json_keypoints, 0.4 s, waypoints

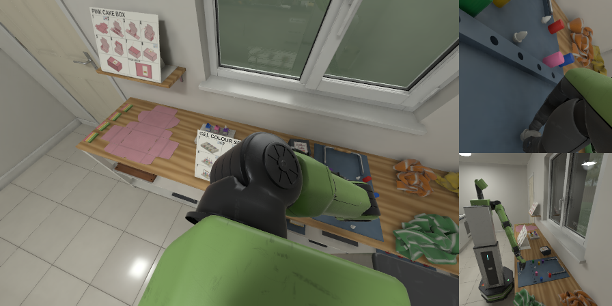R -430 -399 782, -33 24 -91, -59 -81 0, 0, tips 15 37 124, 16 59 125, 7 44 66, -10 42 58. Base. Head -72 56. Camera 72 -68 1604, 17 -53 -83, -95 -31 0
{"arm": {"points": [-389.6, -427.8, 892.0, -423.7, -391.3, 782.4, -435.4, -407.5, 782.5], "thumb": [15.0, 36.8, 124.1], "index": [15.8, 59.1, 125.1], "middle": [6.7, 44.2, 66.5], "ring": [-10.3, 41.5, 58.3]}, "base": [0.0, 0.0, 0.000], "head": [-1.257, 0.977]}

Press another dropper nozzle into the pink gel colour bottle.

{"arm": {"points": [-358.0, -463.7, 919.6, -405.5, -433.9, 813.0, -415.8, -451.0, 814.7], "thumb": [16.4, 42.6, 122.3], "index": [16.9, 53.1, 123.3], "middle": [6.8, 45.2, 63.6], "ring": [-10.3, 42.0, 56.2]}, "base": [-0.1, 0.0, 0.000]}
